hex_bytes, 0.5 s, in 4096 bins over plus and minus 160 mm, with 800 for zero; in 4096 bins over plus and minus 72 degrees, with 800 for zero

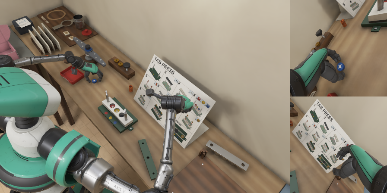R 139 806 584, 1 100 0, 53 0 85, 38, tips 15 20 124, 23 73 125, 6 73 125, -10 40 66, -21 39 59. L -315 1050 1016, 0 100 0, -98 0 -20, 45, tips 15 -17 124, 24 -76 125, 6 -77 125, -10 -40 67, -21 -39 60. Base. Camera 1064, 0 77 64, 100 0 0

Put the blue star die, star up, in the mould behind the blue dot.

8008008008008008009C38008008008008008008008008008008008008008008008027FA7C6800800800ADC8017A47FF8008737FF800860807800800800800800800800800800
